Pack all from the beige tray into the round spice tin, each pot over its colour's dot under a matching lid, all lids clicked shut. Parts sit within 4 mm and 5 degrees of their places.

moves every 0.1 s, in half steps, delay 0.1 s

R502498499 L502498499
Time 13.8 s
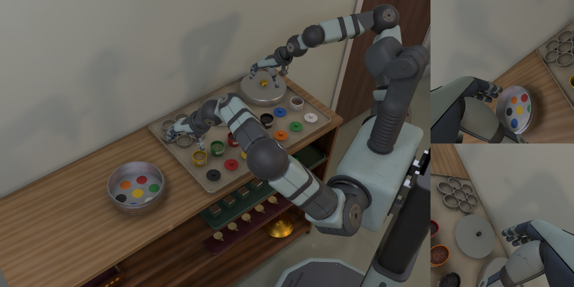C547 R540763573500600500416500554081t513490603i518589604m503590605r489590602e626698566 L476755493500600500584500446081t513510603i518411604m503411605r489410602e524690418

B502503500
B506511500
B512523500
B518534501
B523543501
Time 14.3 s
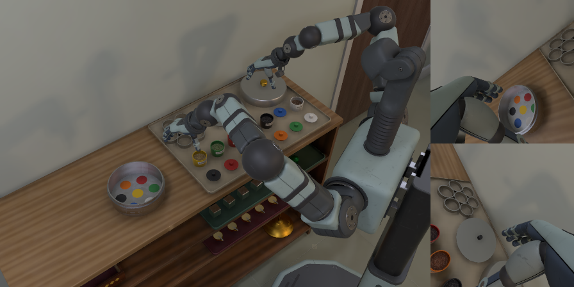C547 R535763570499600500416500554081t513490603i518589604m503590605r489590602e622698563 L471754491499600500584501446081t513510603i518411604m503411605r489410602e520690416

B527550501
B530555501
L504498499 B530557501
B530557501
B529553501
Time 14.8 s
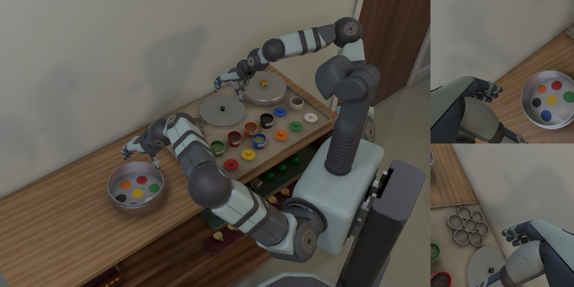C547 R505763554500600500416500554081t513490603i518589604m503590605r489590602e595698548 L441755474500600500584500446081t513510603i518411604m503411605r489410602e493690400

B526548501
B521540501
B516531501
R510498502 B511520500
B505509500
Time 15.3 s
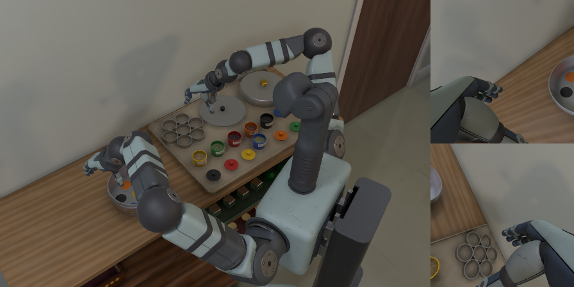C547 R482763540500600500416500554081t513490603i518589604m503590605r489590602e571698535 L419755460500600500585500447081t513510603i518411604m503411605r489410602e470690386

hold
hold
hold
hold
hold
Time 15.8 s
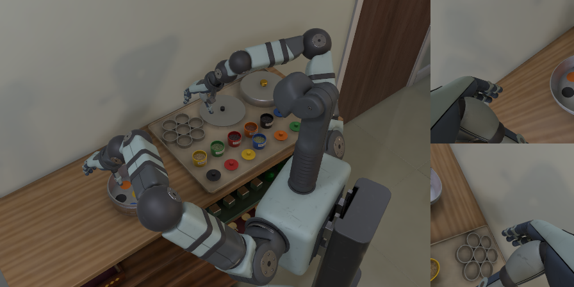C547 R482763541500600500416500554081t513490603i518589604m503590605r489590602e569698533 L419755460499600500585501447081t513510603i518411604m503411605r489410602e468690385

hold
Rr500495501
Ri501500500m501500500r500472498
Ri502500500m502500500r501448478
Rr502452460
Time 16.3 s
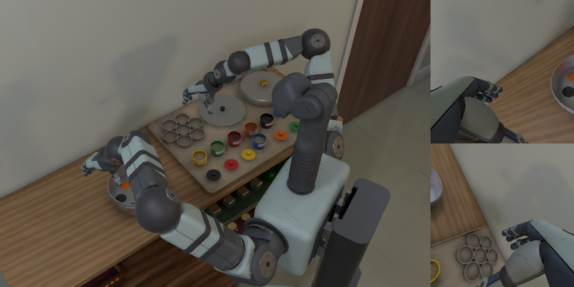C547 R482763540500600500416500554081t513490603i518589604m504590605r490573603e569698533 L419755460500600500585500447081t513510603i518411604m503411605r489410602e468690385

Rr501472457
Rr501492475
hold
Rr500500496
R499506506t500503501i500498501m500497500 L503500486
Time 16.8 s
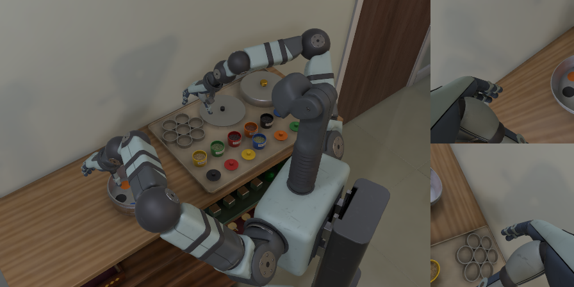C547 R482763540500600500416500554081t513489603i520589604m505590605r492533559e569698533 L418755460500600500585500447081t513510603i518411604m503411605r489410602e468690385

R488524524500496500500t500506502i500495502r500500497 L507504465500502500500
R477544542500492500500t500501500i500498501m500499500r500500499 L507508438
R468558556500490500500t500503501i500498501m500498500 L508510417500504500500
R466568564500490500500t500499500i500501500m500499500 L509512403500504500500
R465574566501490502500 L511514398
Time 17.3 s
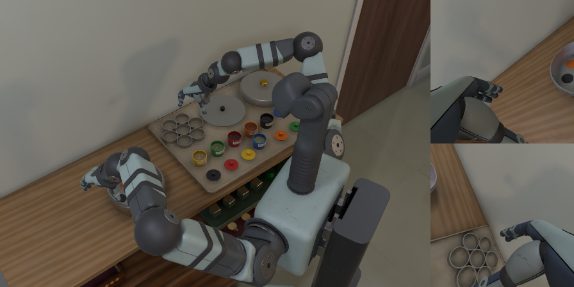C547 R476774551501600500413501549081t513493604i520586605m505587605r491533556e564703537 L420757446499600500583501445081t513510603i518411604m503411605r489410602e468692373

R468580564501490502500 L513514396500502500500e506546401
R469582558500490502500 L512514400500504500500e496572398
R474588549500492502500 L512514402499506498500e491592403
R478594540501494502500 L510514400e495602412
R485592527502496500500 L508514407498502500500e499600428
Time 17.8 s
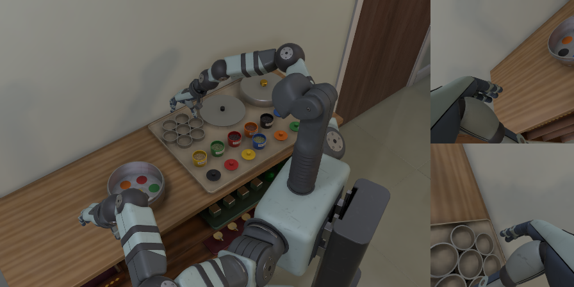C547 R468796566500600500409500541081t513493604i520586605m505586605r491533556e554717543 L422761419500600501581500442081t513510603i518411604m503411605r489410602e469707346

R495576513 L510510426e501582453
R501552502500498502500 L508506450
R504524499 L505502479
hold
L502498500
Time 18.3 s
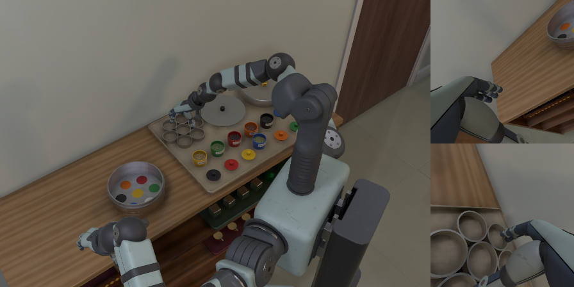C547 R466811569500600500408500539081t513493604i520586605m505586605r491533556e548727544 L423763405500600500581500441081t513510603i518411604m503411605r489410602e470726333

L502498499
R500498498
hold
hold
R504496499 L506496501
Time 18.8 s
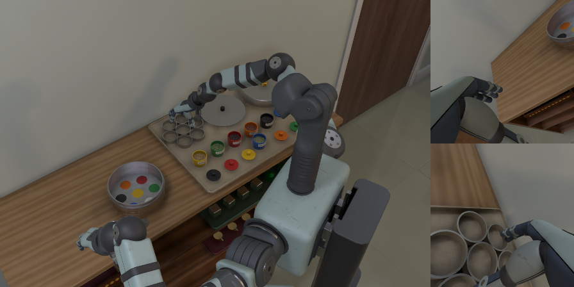C547 R466811569500600500408500539081t513493604i520586605m505586605r491533556e548727544 L423763405500600500581500442081t513510603i518411604m503411605r489410602e470726333

hold
L504498499
hold
hold
R502514499t500502500m500499500
R502528499i500499500
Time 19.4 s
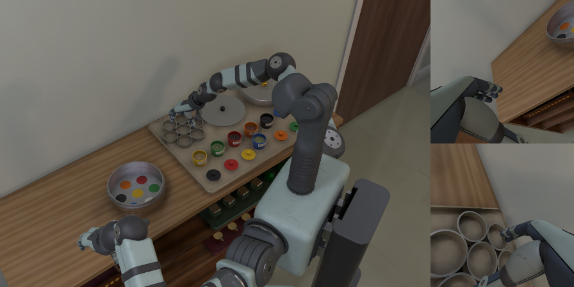C547 R466811569500600500408500539081t513493604i520586605m505586605r491533556e549727544 L424763405500600500581500442081t513510603i518411604m503411605r489410602e470726333

R502536499t500508502i500498501m500496501r500500499
R502532499t500501500i500501500m500499500r500501500
R502520499t500501500i500501499
Rt500508501i500499500m500497500r500500499
Rt500517501i500494501m500492500r500500497
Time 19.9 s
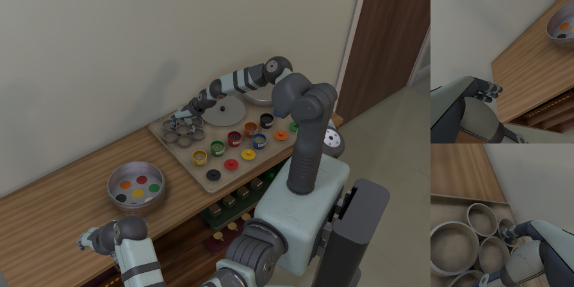C547 R466818569500600500408500539075t513497605i520584606m505584605r491534555e547731545 L424763405500600500581500442081t513510603i518411604m503411605r489410602e470726333

Rt500499500i501504499m500499500r500499500
Rt500493499i501507498m500498500r500500501
Rm500497500
Rt500495499
Ri500503499m500496500
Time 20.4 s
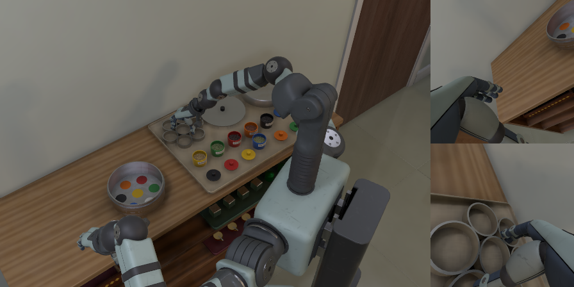C547 R466818569500600500408500539072t513497605i520584606m505578606r491534555e547731545 L424763405500600500581500442081t513510603i518411604m503411605r489410602e470726333

Rt500502501i500501500m500499500
Rt500514502i500496501m500494499r500500498
Rt501524502i499491502m500489499
Rt501526500i499489502m500488498r500500497
Rm500487499
R500494500i500493501m500486498r500500498
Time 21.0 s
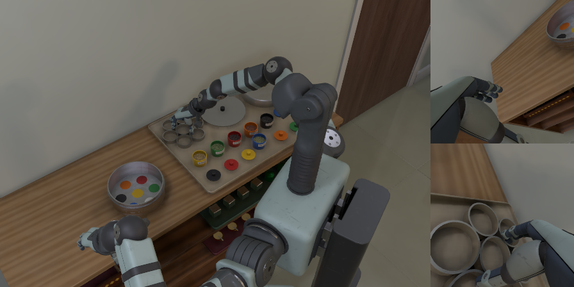C547 R467819569500600500408500539061t513504607i519579607m505576605r491534553e547731545 L424763405500600500581500442081t513510603i518411604m503411605r489410602e470726333

R500470500500496500500r500500498
R500440498500492500500t500520499r500500498
R498414489500488500500r500500498
R492406473500484500500e513456491
R475430442500478500500t499520498m499486498r500501498e495468486
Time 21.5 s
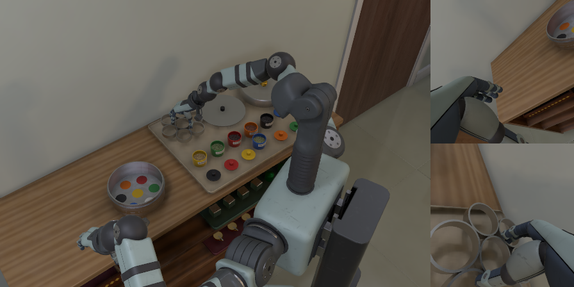C547 R466808568500600500406500534060t513505606i519578607m506576605r491534550e549725544 L424763405500600500581500442081t513510603i518411604m503411605r489410602e470726333

R459466414500472500500e473482483
R452490400500470500500
R451498397500470500500t500521498r500501498
R452500400500470500500
R453498398500470500500
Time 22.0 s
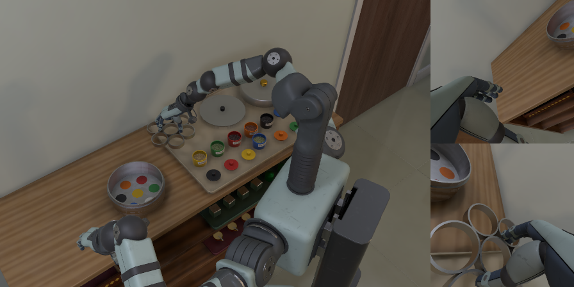C547 R455799547500600500401500511060t513505606i519578607m505576605r491535548e543719539 L424763405500600500581500442081t513510603i518411604m503411605r489410602e470726333

R455498398500472500500
R453498398500472502500
R452498400500472502500
R452498400500472500500e444512458
R454498400500474500500e443518455
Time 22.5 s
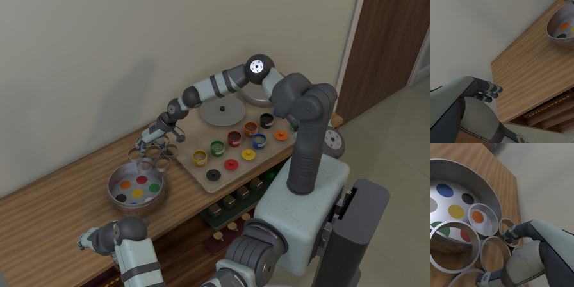C547 R442799520500600500401500484060t513505606i519578607m505576605r491536547e529718530 L424763405500600500581500442081t513510603i518411604m503411605r489410602e470726333

R457498405498476501500
R464498419500480502500
R473498440500486500500
R486498466500492500500
hold
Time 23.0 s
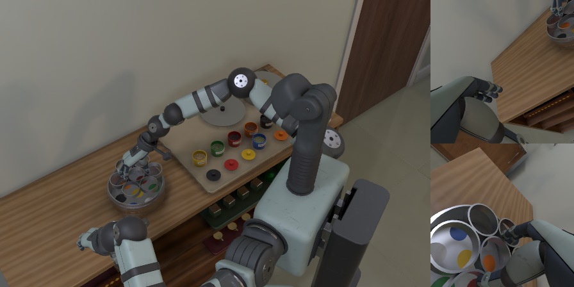C547 R430799497500600500407500464060t513505606i519578607m505576605r491536547e517722519 L424763405500600500581500442081t513510603i518411604m503411605r489410602e470726333

hold
hold
hold
hold
hold
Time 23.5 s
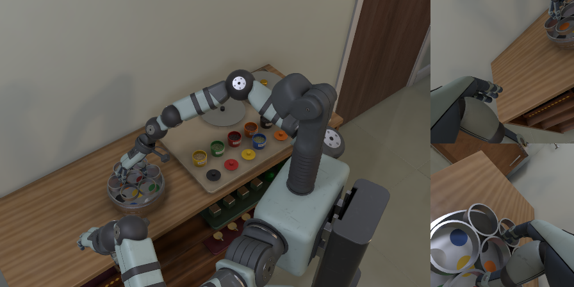C547 R430799495500600500407500463060t513505606i519578607m505576605r491536547e516722518 L424763405500600500581500442081t513510603i518411604m503411605r489410602e470726333

R504498501
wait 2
R504496501
hold
R504504501500498500500
R503520503
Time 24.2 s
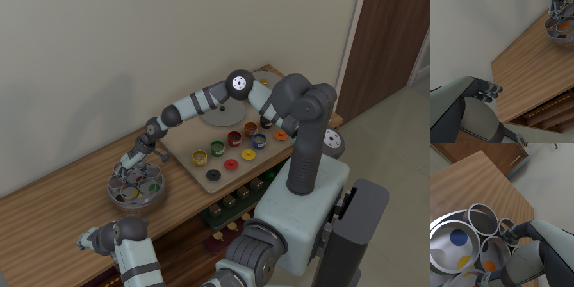C547 R430799495500600500407500463060t513505606i519578607m505576605r491536547e516722518 L424763405500600500581500442081t513510603i518411604m503411605r489410602e470726333

R503528503500496500500
R504526501
R504516501t499521498i501494500m500485498r500501500
R502506500
hold
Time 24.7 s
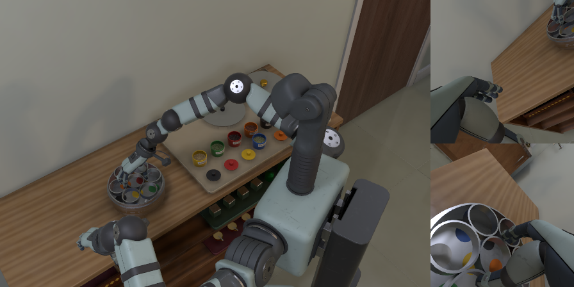C547 R430805496500600500408500461060t513505606i519578607m505576605r491536547e515725518 L424763405500600500581500442081t513510603i518411604m503411605r489410602e470726333

hold
hold
R504518501
R504540501
R504550501500502500500
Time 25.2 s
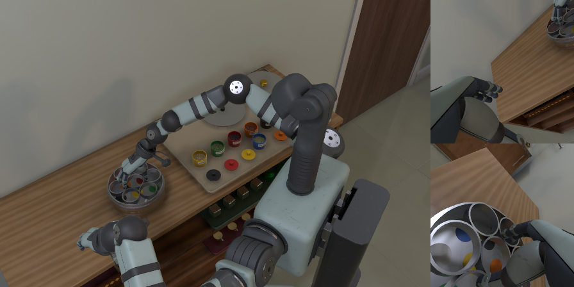C547 R430807496500600500408500461060t512505605i520577607m506576605r491537547e514727518 L424763405500600500581500442081t513510603i518411604m503411605r489410602e470726333

R502546499
R502534499500502502500t501522499m499485498
R504522501
R504510501
hold
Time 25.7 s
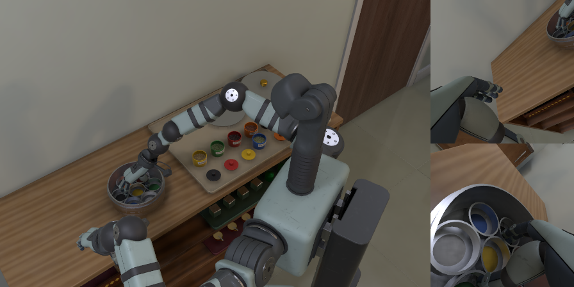C547 R430818496500600500407500462060t512505606i520577607m506576605r491537547e512734518 L424763405500600500581500442081t513510603i518411604m503411605r489410602e470726333

hold
Rt501516500i500496501m499489499
Rt500506500i500499500m500496500
R504498501t500499500i500501500m500501500
hold
Ri500501500m500501500
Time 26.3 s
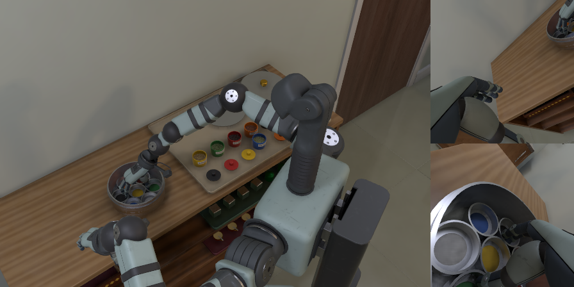C547 R430818496500600500407500462062t512503606i520578607m506576605r491537547e512734518 L424763405500600500581500442081t513510603i518411604m503411605r489410602e470726333

Rt500499500i500501500m500501500
Ri500502500m500502500
Rt500498500
Rt500499500i500500501m500501500
Rt500497500i500501500m500504500r500499504
Rt500496499i500502499m500504500r500497505
Rr500498505
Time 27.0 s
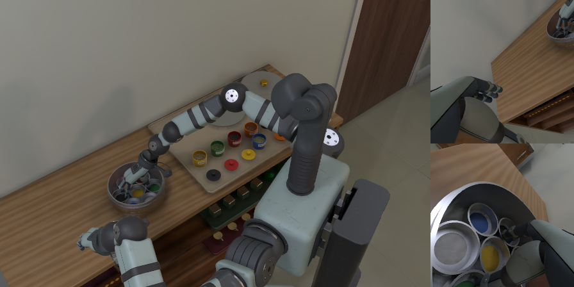C547 R430818496500600500407500462070t512499605i520581607m506582605r491535550e512734518 L424763405500600500581500442081t513510603i518411604m503411605r489410602e470726333

R502496499r500499504
R502486499i500503499r500500502
R504470501500502500500t501501500i500507498m500498500r500500503
R504450501500504500500t501505500m500494500
R506436501500506500500t500508500m500491500
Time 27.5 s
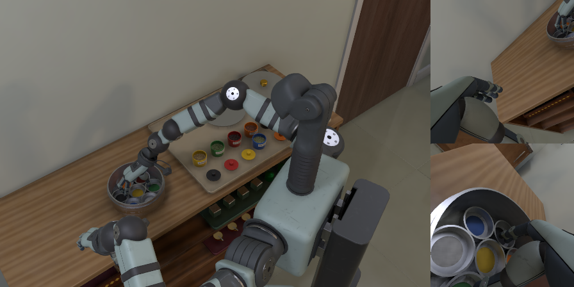C547 R430814496500600500407500463072t512497605i520583606m506582605r491534554e513732518 L424763405500600500581500442081t513510603i518411604m503411605r489410602e470726333

R518422511500508500500t500510500m500489500e525454514
R537418524500510500500t500511500m500489500
R565442538500510500500t500511500m500489500
R588474552500512500500t500511500m500489500
R597494559500512500500t500509500m500495500
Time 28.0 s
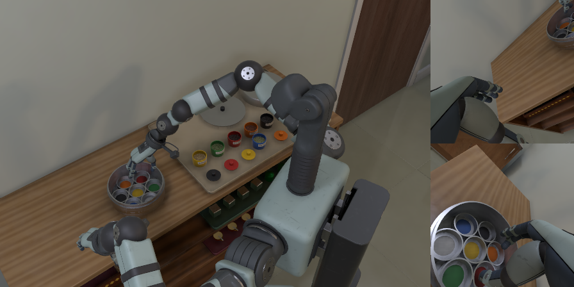C547 R440797501500600500404500471052t513512605i520586605m506566605r491534555e523718524 L424763405500600500581500442081t513510603i518411604m503411605r489410602e470726333

R599498559500514500500t500502500m500495500
R599500557499514498500t500502500m500496500
R599500557499516498500t500499500i500501500m500499500e590496547
R599498559500516500500t500507499i500497501m499498499r500500499
R598498561500516500500t500500499i501500500m500499500r500499500
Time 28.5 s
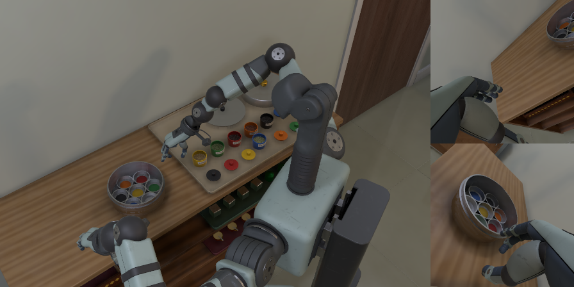C547 R466797517500600500401500485043t513517605i520586605m506560605r491534555e546713538 L424763405500600500581500442081t513510603i518411604m503411605r489410602e470726333

R599500559500516498500t500502500i500497500
R599500559500516498500i500494499r500500501
R597498559500518500500i500491499
R597498559500518500500e616542514
R599498559502518499500i500494499
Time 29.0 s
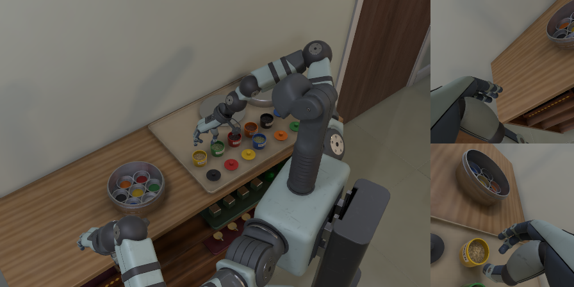C547 R492797533499600500400499500035t513520605i520576606m506558605r491534556e575716545 L424763405500600500581500442081t513510603i518411604m503411605r489410602e470726333

R599500559502520499500i500493500
R597498557500524500500i500490500e612618490
R598498555500526500500i500489500e597660482
R600500553500526498500e576654467
R603500552500528498500t501511498i500498500m499495499r500500499e554612457
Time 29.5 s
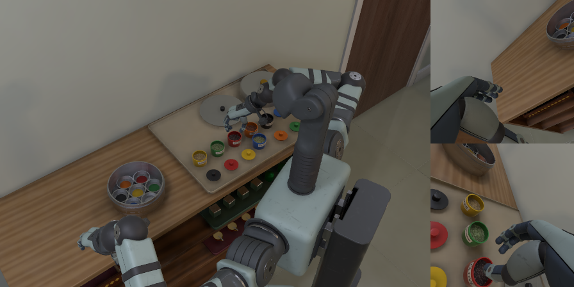C547 R517797547498600500402498520029t513520605i520564605m506558605r491534556e606745544 L424763405500600500581500442081t513510603i518411604m503411605r489410602e470726333

R609500551501530496500t500500499i500499500m499500500r500499500e555574450
R608498545501530496500t500498500i500497500m500501500r500499500e552546449
R611500535501530496500i500496500r500500501e557530442
R610504529500532498500e561514437
R600526522500530498500t500499500r500501500e563506429
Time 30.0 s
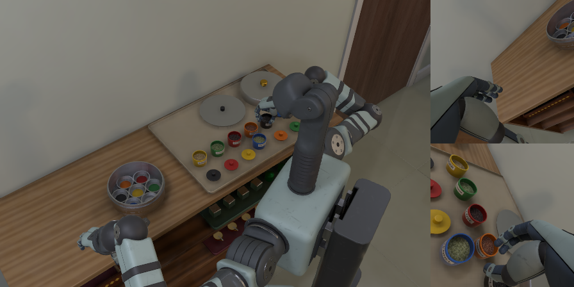C547 R545798559499600499411500546026t513520604i520560605m505558605r491533556e622767529 L424763405500600500581500442081t513510603i518411604m503411605r489410602e470725333

R580548517500526498500e558494430
R547560509502518499500e542492444
R518558502502510499500
R502536500
hold
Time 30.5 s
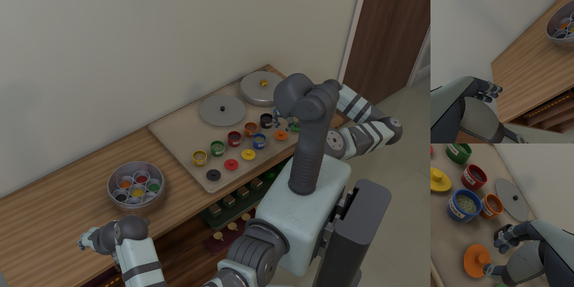C547 R560811562500600500420500560026t513520604i520559605m505559605r491534556e634767514 L424763405500600500581500442081t513510603i518411604m503411605r489410602e470725333

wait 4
R500500498
hold
hold
R500498498
hold
hold
R501510494t500503500i500497500m500498500
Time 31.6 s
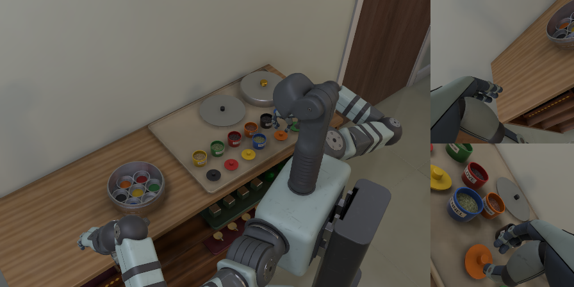C547 R559811562500600500420500560026t513520604i520559605m505559605r491534556e634768514 L424763405500600500581500442081t513510603i518411604m503411605r489410602e470725333

R502520492i500499500
R504524493t500500501m500499500
R503522497t499500500
R500514498t500505499i500497499m500498499r500500499
R500506498t500501500i500499500m500499500r500499500
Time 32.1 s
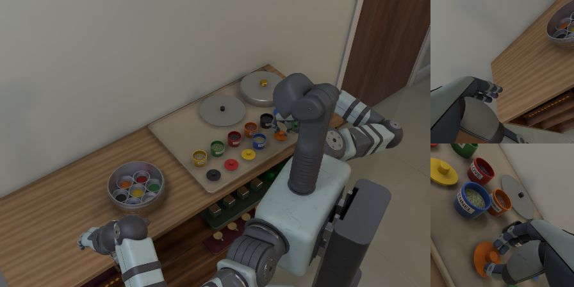C547 R559816561500600500420500560024t513521605i520558605m505557605r491534556e635769512 L424763405500600500581500442081t513510603i518411604m503411605r489410602e470725333

R502500499t500503500
Rt500505499i500499500m500498500r500500499
Rt500502500i500498500m500498500r500501500
Rt500504500i500496500m500496500
Rm500496501r500500501
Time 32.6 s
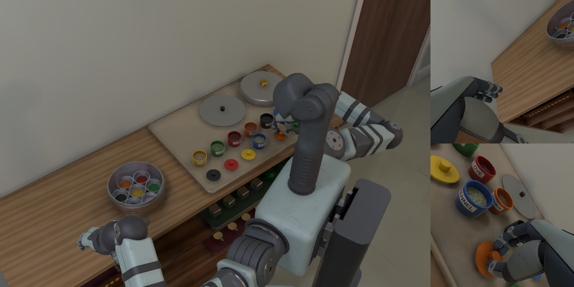C547 R559817561500600500420500560016t513527604i520555605m505555605r491534555e635769511 L424763405500600500581500442081t513510603i518411604m503411605r489410602e470725333

Rt500503500i500496500m500496500
Rt500504500i500496500m500495500
Ri500496500
Rt500499500m500499500
Rt500504499i500499500m500498499r500500499
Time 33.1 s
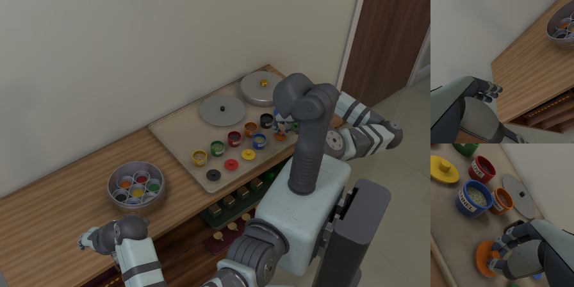C547 R559817561500600500420500560010t513529605i520551605m506550606r491534556e635769511 L424763405500600500581500442081t513510603i518411604m503411605r489410602e470725333

Rt501509497i499498499m500496498r500500498
R500496498t501513495i499497498m499495497
R500474498t501511496i499496498r500500497
R500450500t501511496i499494498m499494497
R494428501500498502500t500510497r500500498e498454526
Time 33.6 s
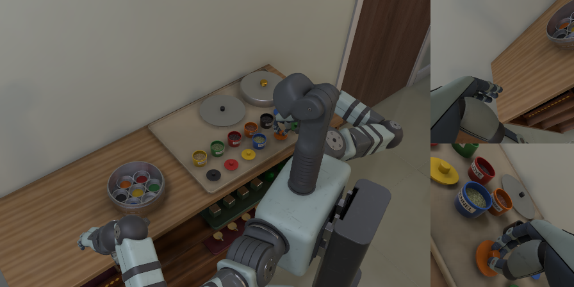C547 R559815561500600500420500560007t513531604i520551605m505550605r491534554e635769512 L424763405500600500581500442081t513510603i518411604m503411605r489410602e470725333

R481418502500496500500m500494498r500500498e497432536
R449438506500494500500r500500498e476440558
R419468513500492500500e451456576
R405488518500494500500r500500498
R405496518500496500500
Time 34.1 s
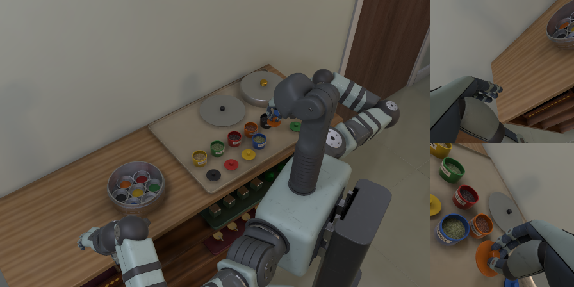C547 R549799562500600500418500557007t513530604i520550605m505549605r491534550e629756525 L424763405500600500581500442081t513510603i518411604m503411605r489410602e470725333

R423498512
R445498507r500501498
R472498504
R492498500
hold
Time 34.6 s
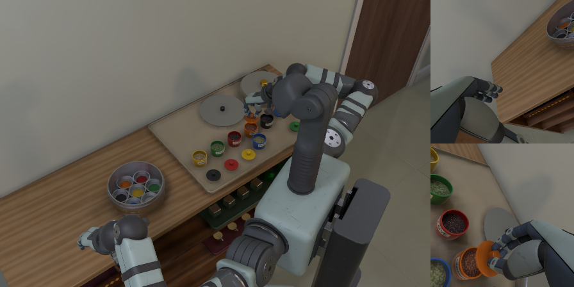C547 R531799566500600500417500556007t513530604i520550605m505549605r491535548e616749538 L424763405500600500581500442081t513510603i518411604m503411605r489410602e470725333

Rr500501499
R502502499
R503516497
R503530495
R503536497
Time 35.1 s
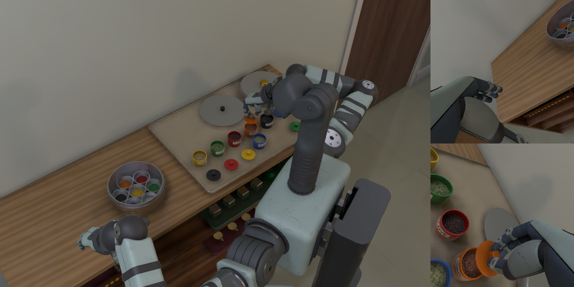C547 R531800566500600500417500555007t513530604i520550605m505549605r491536547e616749538 L424763405500600500581500442081t513510603i518411604m503411605r489410602e470725333

R503538497
R502530499
R500520498
R500518498
R502520499
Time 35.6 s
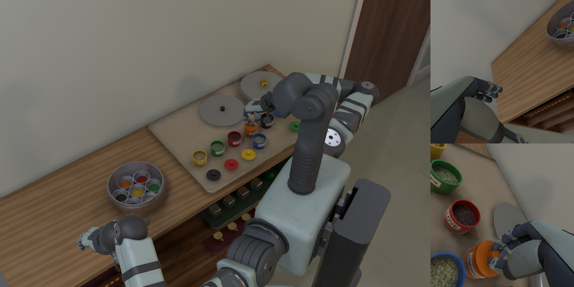C547 R531809565500600500417500556007t513530604i520550605m505549605r491536547e617750537 L424763405500600500581500442081t513510603i518411604m503411605r489410602e470725333

R504518499
hold
hold
R502500499
R502484499
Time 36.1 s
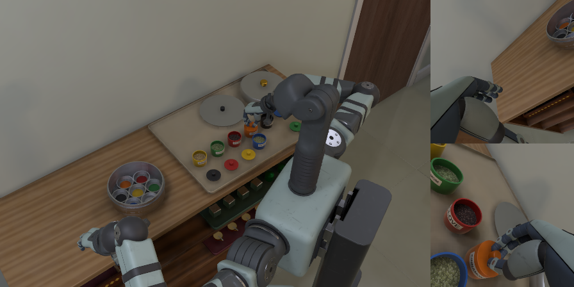C547 R531810565499600501417499556007t512530604i520550605m505549605r491536547e617750537 L424763405500600500581500442081t513510603i518411604m503411605r489410602e470725333

R502460499498498500500
R500434498500496502500
R490418489500494500500
R472414481500490500500
R440440467500486500500
